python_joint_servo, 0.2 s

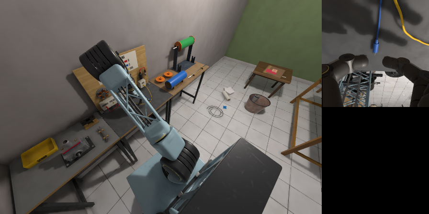R joints -15 47 -31 99 24 55 55, 681 -95 59, -22 -1 -97, 13 -99 -2, 24, tips 0 -25 158, 30 125 157, 0 23 160, -30 125 157. Torso joints 531. Base. Camera 2 154 830, 52 -41 -75, -62 -78 0
arm.servo_j([-0.259, 0.813, -0.548, 1.730, 0.415, 0.955, 0.966])
arm.gripper.move(0.024)
arm.move_thumb(0.000, -0.025, 0.158)
arm.move_index(0.030, 0.125, 0.157)
arm.move_middle(0.000, 0.023, 0.160)
arm.move_ring(-0.030, 0.125, 0.157)
torso.move(0.531)
base.move(0.000, 0.000, 0.000)

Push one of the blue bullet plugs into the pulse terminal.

arm.servo_j([-0.247, 0.817, -0.542, 1.737, 0.432, 0.943, 0.970])
arm.move_thumb(0.000, -0.025, 0.157)
